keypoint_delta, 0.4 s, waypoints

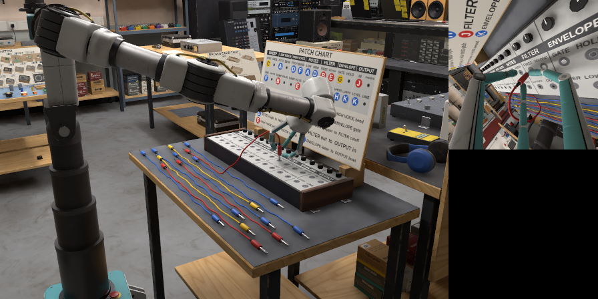R 182 503 1409, -27 77 58, -57 35 -74, 31, tips 0 -22 200, 19 11 199, -19 11 199. Base. Camera 607, -1 34 94, 100 2 0

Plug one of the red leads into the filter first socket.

R485479528522541456522529441t500500500i500500500m500500500 B500500500
